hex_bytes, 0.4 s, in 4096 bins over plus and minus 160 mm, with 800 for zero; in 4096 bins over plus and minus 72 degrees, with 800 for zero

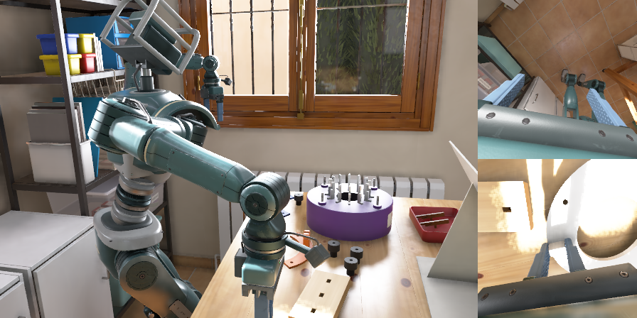R 28 426 568, -2 100 0, -25 -1 -97, 27. L -111 278 1649, 0 100 0, 48 0 -88, 110. Base. Camera 465, -1 27 96, 100 3 0

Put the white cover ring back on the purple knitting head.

8FA3D55CF7F5807803FFF800800800800800800000800800800
